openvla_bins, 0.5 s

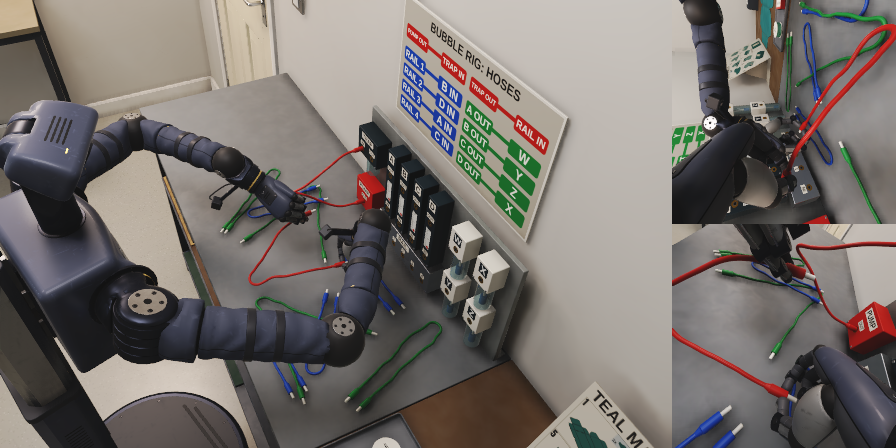R 20 105 1458, -12 83 55, -24 -56 79, 1, tips 18 35 106, 19 56 108, 6 45 63, -10 43 56, -22 42 51. L -83 -20 1444, 64 23 73, -48 -63 62, 0, tips 15 -37 124, 16 -56 125, 6 -45 63, -10 -43 56, -22 -41 51. Base. Camera 1157, 0 -71 -71

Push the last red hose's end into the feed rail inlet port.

170 154 88 112 148 142 1 128 128 128 128 128 128 128 128 128 128 128 128 128 128 128 189 146 153 128 134 135 0 128 128 128 128 128 128 128 128 128 128 128 128 128 128 128 128 128 128
